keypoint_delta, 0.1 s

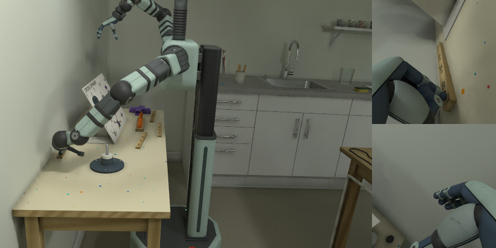R -430 155 1927, 0 100 0, -100 0 -7, 81, tips 13 -10 103, 18 89 104, 3 90 105, -11 90 102. L -496 601 1312, -37 88 30, 14 37 -92, 0, tips 17 -37 68, 15 -38 104, 5 -37 63, -8 -34 56. Base. Camera 620, 2 31 95, 100 -7 0

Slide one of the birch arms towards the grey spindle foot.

R500500500 L506501473501501499501501499t501500500i500501500m500499500r500500500 B500500500
